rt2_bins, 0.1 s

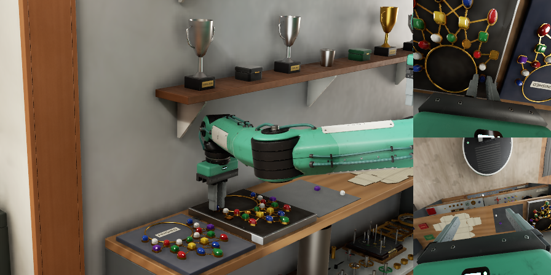R 402 -135 313, 0 0 -100, 0 100 0, 110. L 705 336 39, 0 0 -100, 0 100 0, 19. Camera -387 1483 671, 68 -68 -27, -71 -71 2

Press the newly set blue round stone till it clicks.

0 128 128 128 128 128 128 0 127 128 128 128 128 128 191
